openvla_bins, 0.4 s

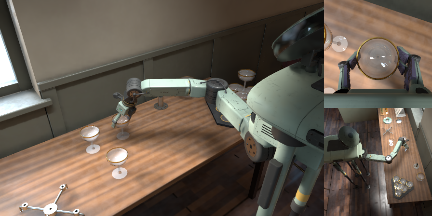R -208 63 1377, -35 61 71, 58 -46 68, 90. Base. Camera 900, -1 -84 -55

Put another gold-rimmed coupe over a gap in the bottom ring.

132 94 108 128 128 128 170 128 128 128
